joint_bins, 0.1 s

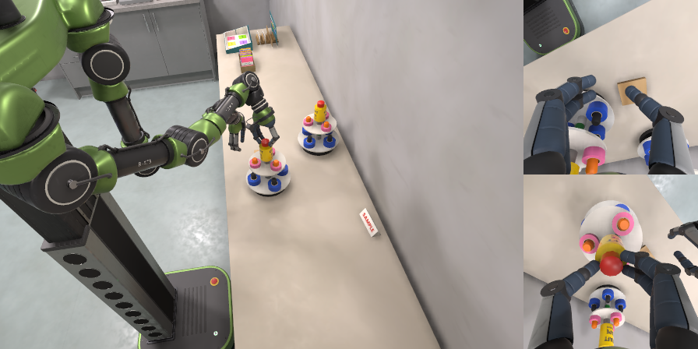R joints -55 52 44 -40 -102 -86, 511 274 246, -1 0 -100, -70 71 0, 29, tips 0 -24 145, 12 22 146, -12 22 146. L joints 24 -9 116 -25 -74 -142, 405 412 131, 0 0 -100, 47 88 0, 41, tips 0 30 146, 12 -29 147, -12 -28 146. Torso joints 780. Base. Camera 438 -641 1044, 3 68 -73, 99 -13 -7

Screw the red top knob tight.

129 118 147 138 148 88 58 128 128 128 128 128 128 128 128 128 128 128 128 128 128 128 82 128 128 128 128 128 128 128 128 128 128 128 128 128
